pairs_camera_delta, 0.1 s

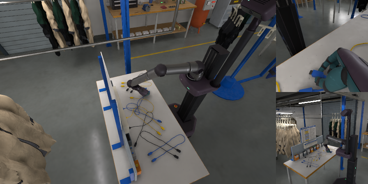R 106 4 1408, 41 18 89, 73 53 -44, 4, tips 16 32 124, 16 59 125, 7 44 71, -10 40 63, -21 39 56. Base. Camera 1087, 1 -65 -76

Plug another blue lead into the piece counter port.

position x=+0 y=+0 z=+0 grip=-4 thumb thumb_x=+0 thumb_y=+7 thumb_z=-2 index index_x=+1 index_y=-6 index_z=-2 middle middle_x=+0 middle_y=+0 middle_z=-3 ring ring_x=+0 ring_y=+0 ring_z=-3 little little_x=+0 little_y=+1 little_z=-2 | base forward=+0 left=+0 turn_left=+0.0
